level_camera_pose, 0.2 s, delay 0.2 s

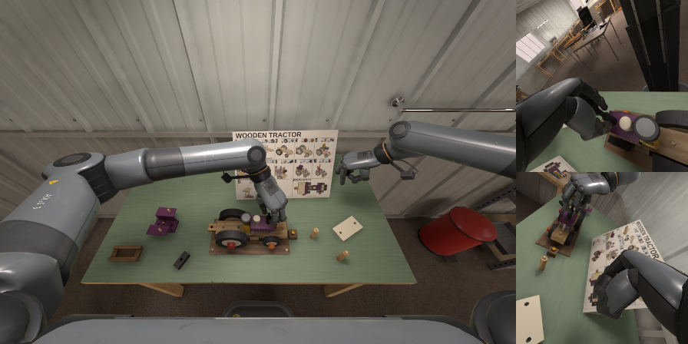R 308 512 390, -2 100 1, -95 -2 31, 0, tips 27 41 82, 24 52 125, 6 44 75, -13 40 67. L 35 535 268, 0 100 -5, -68 4 73, 22, tips 16 -28 123, 25 -66 125, 6 -66 124, -13 -41 62. Base. Head 0 50. Camera 1528, 0 77 64, 100 0 0
R577628348498600501405498531000t500500500i500500500m500500500r500500500 L509634317500600495432504573022t500500500i500500500m500500500r500500500 B500500500 E500500

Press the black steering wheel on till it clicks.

R557627341491600499401491506000t497502499i500496499r500499500 L507622317501600495431504572022t500501500r500501505
